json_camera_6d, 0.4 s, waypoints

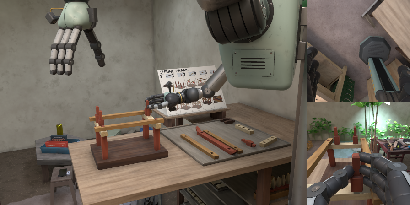R -22 14 1383, -94 23 -24, -31 -30 91, 6, tips 0 -16 145, 23 9 146, 0 8 146, -23 11 147. L -178 -96 711, 3 97 24, 46 -23 86, 126, tips 0 76 145, 23 -74 147, 0 -74 147, -23 -74 147. Base. Camera 559, -3 -97 -24
{"right": {"position": [-0.022, 0.014, 1.383], "rotation": [-0.133, -0.928, -0.348, -0.305, -0.295, 0.905], "gripper": 0.006, "thumb": [0.000, -0.016, 0.145], "index": [0.023, 0.009, 0.146], "middle": [0.000, 0.008, 0.146], "ring": [-0.023, 0.011, 0.147]}, "left": {"position": [-0.178, -0.096, 0.711], "rotation": [-0.885, -0.084, 0.457, 0.464, -0.228, 0.856], "gripper": 0.126, "thumb": [0.000, 0.076, 0.145], "index": [0.023, -0.074, 0.147], "middle": [0.000, -0.074, 0.147], "ring": [-0.023, -0.074, 0.147]}, "base": [0.000, 0.000, 0.000]}

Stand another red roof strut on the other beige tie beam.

{"right": {"position": [-0.021, 0.017, 1.384], "rotation": [-0.133, -0.928, -0.347, -0.305, -0.295, 0.905], "gripper": 0.008, "thumb": [0.000, -0.017, 0.145], "index": [0.023, 0.010, 0.146], "middle": [0.000, 0.009, 0.146], "ring": [-0.023, 0.012, 0.147]}, "left": {"position": [-0.178, -0.096, 0.711], "rotation": [-0.885, -0.084, 0.457, 0.464, -0.228, 0.856], "gripper": 0.126, "thumb": [0.000, 0.076, 0.145], "index": [0.023, -0.074, 0.147], "middle": [0.000, -0.074, 0.147], "ring": [-0.023, -0.074, 0.147]}, "base": [0.000, 0.000, 0.000]}
